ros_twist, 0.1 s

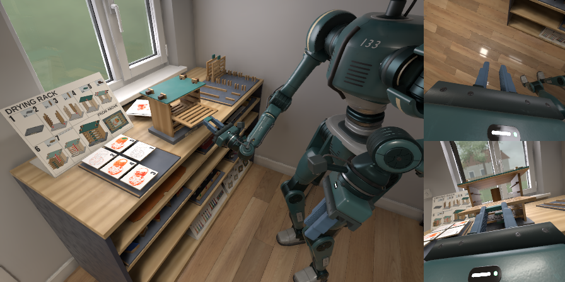R 523 -217 118, 61 -71 34, -76 -65 0, 31. L 404 398 228, 42 0 -91, -46 -87 -21, 24. Base. Camera 641 636 654, -12 -79 -60, -99 16 -2

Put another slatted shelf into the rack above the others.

right_twist: {linear: {x: 0.049, y: -0.056, z: -0.002}, angular: {x: 0.00, y: 0.00, z: 0.00}}
right_gripper: {position: 0.000}
left_twist: {linear: {x: 0.000, y: 0.000, z: 0.000}, angular: {x: 0.00, y: 0.00, z: 0.00}}
left_gripper: {position: 0.024}
cmd_vel: {linear: {x: 0.000, y: 0.000}, angular: {z: 0.00}}
